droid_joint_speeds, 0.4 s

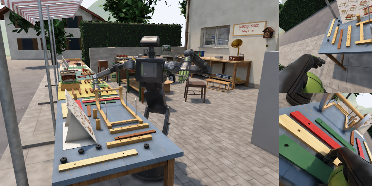R joints 106 128 -122 85 122 -70 -97, 143 -579 15, 2 1 -100, 71 71 2, 57, tips 15 10 124, 24 83 125, 6 81 124, -10 40 66, -21 39 60. L joints 17 84 16 121 86 -88 26, 382 384 312, 0 0 -100, -100 9 0, 96, tips 15 12 123, 21 -106 124, 4 -106 125, -13 -107 122, -28 -104 102. Torso joints 451. Base. Camera 1860 658 592, -89 -38 -25, -39 92 0

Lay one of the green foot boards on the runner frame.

[0.01, -0.01, -0.01, -0.01, 0.00, 0.00, -0.01, 0.50, -0.001, 0.015, 0.000, 0.000, -0.011, 0.002, 0.001, -0.014, 0.002, 0.000, 0.000, 0.000, 0.000, 0.000, 0.000, 0.00, 0.00, 0.00, 0.00, 0.00, 0.00, 0.00, 0.00, 0.000, 0.000, 0.000, 0.000, 0.000, 0.000, 0.000, 0.000, 0.000, 0.000, 0.000, 0.000, 0.000, 0.000, 0.000, 0.000, 0.000, 0.000, 0.000]
